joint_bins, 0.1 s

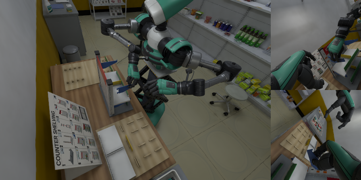R joints 101 9 -90 114 56 -59 24, 347 202 1004, 39 3 -92, 7 99 7, 0, tips 15 39 124, 23 51 125, 6 52 125, -10 43 56, -22 42 51. L joints 100 139 -83 135 -31 51 130, 301 352 1098, 34 -41 -85, -75 43 -51, 47, tips 16 -4 123, 15 -89 124, 6 -44 74, -10 -40 66, -21 -39 60. Torso joints 250. Base. Camera 605 677 1582, -35 -56 -75, -89 44 9

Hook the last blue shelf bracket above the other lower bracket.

126 127 126 123 128 131 125 0 128 128 128 128 128 128 128 128 128 128 128 128 128 128 128 128 128 127 127 128 129 127 124 128 128 128 128 128 128 128 128 128 128 128 128 128 128 128 128 128 128 128
